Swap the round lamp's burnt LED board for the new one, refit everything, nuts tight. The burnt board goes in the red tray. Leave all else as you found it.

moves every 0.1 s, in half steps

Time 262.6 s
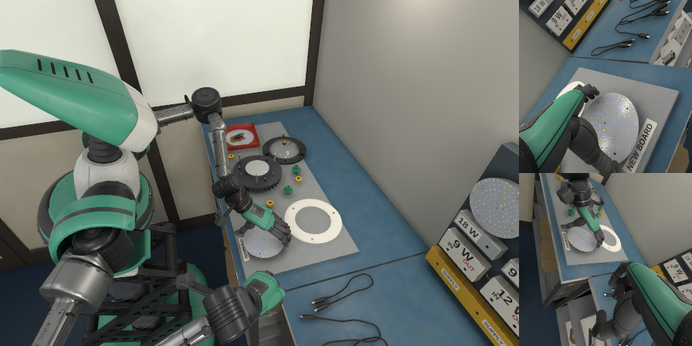C542 R496662324500600500550500587029t516516607i516578607m506543574r490540566l478539559e412631270 L500694391500600500403500526096t515532611i521374611m504374612r488374608l471381590e455626478

L499514502
L500508500
hold
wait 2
Lt500495504i500506505m500506505r500504504l501506505
Lt500490507i500512509m500512509r500510508
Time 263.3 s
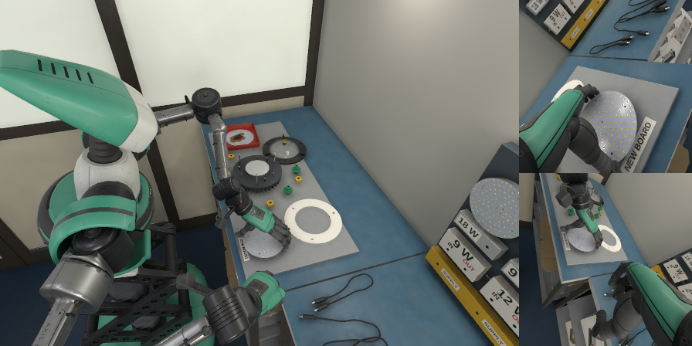C542 R496662324500600500550500587029t516516607i516578607m506543574r490540566l478539559e412631270 L500696391500600500403500526096t515531611i521375612m504375613r488375609l471382592e455626477

Lt500489507i500512508m500512508r500511509l500506505
Li501500500m500507504r500505504l499502502
Lt500501500i500504502m500500499r500506504l499502501
Lt500501499i500506503r500504502
hold
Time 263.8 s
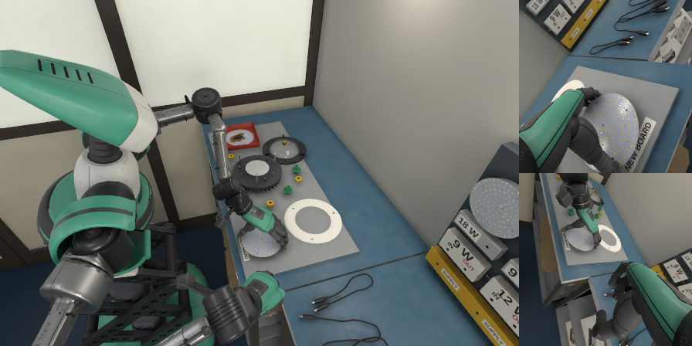C542 R496662324500600500550500587029t516516607i516578607m506543574r490540566l478539559e412631270 L500696391500600500403500526096t515526615i521381617m504384620r488386618l472391599e455626477

Lt500495502i500507503m500504502r500503502l500502502
Li499505502r500504502
Lr500502501
Lt499498500i499506503r500504501
Lt499500500i502497498m500496499r499496499l500499500
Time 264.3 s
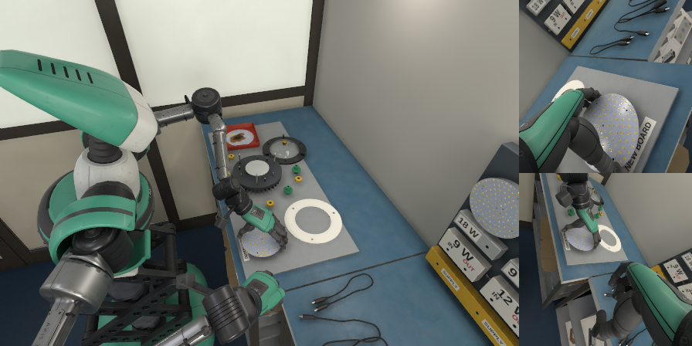C542 R496662324500600500550500587029t516516607i516578607m506543574r490540566l478539559e412631270 L500696391500600500403500526096t516524616i521382617m504385621r487387619l472393601e455626478

hold
Li502497498r500496499
Li501497498m500498499r500497499
Lt501500500i500498499m500499500r500498499
Li499500500
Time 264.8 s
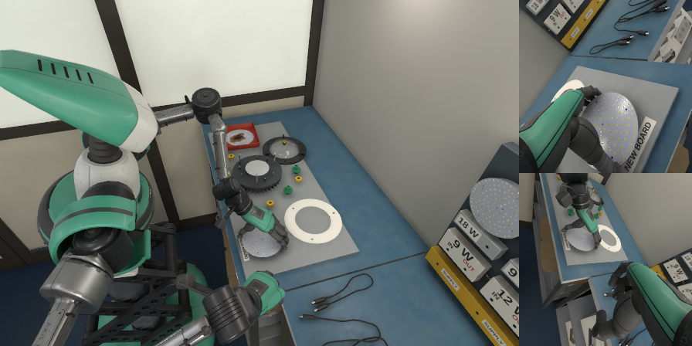C542 R496662324500600500550500587029t516516607i516578607m506543574r490540566l478539559e412631270 L500696391500600500403500526096t516524616i523377614m504381619r486382617l472394601e455626477

hold
Lm500499500
Li500501501
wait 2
L500490500i500499500
L500482500
